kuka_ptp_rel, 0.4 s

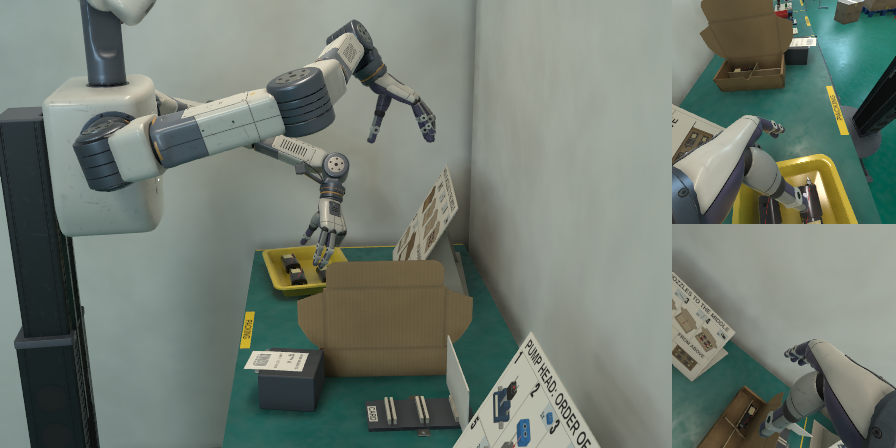R joints 105 13 -85 81 -111 87 -112, 624 23 472, 0 0 -100, 100 0 0, 96, tips 15 -12 123, 21 106 124, 4 106 125, -13 107 122, -28 104 102. L joints 63 56 -86 74 117 -75 -59, 463 326 122, -45 5 -89, -23 96 17, 96, tips 15 11 123, 23 -105 125, 6 -105 126, -10 -40 66, -21 -39 60. Torso joints 815. Base. Camera 267 -1666 846, 12 94 -31, 99 -14 -2

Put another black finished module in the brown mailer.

R: PTP_REL {A1 -0.01, A2 0.11, A3 0.01, A4 0.18, A5 -0.01, A6 0.01, A7 0.07}
L: PTP_REL {A1 -6.42, A2 1.92, A3 3.81, A4 -12.05, A5 6.27, A6 -8.57, A7 -23.90}
